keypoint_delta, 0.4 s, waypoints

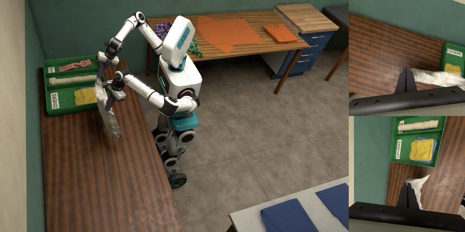R -337 1211 1367, -41 90 -14, 85 43 30, 2. L -240 1209 1089, -33 94 -11, -66 -14 73, 1. Base. Camera 1606, 9 74 66, 99 -12 0

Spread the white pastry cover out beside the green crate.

R533501508513508505506502503 L536503511503500494503502508 B500500500
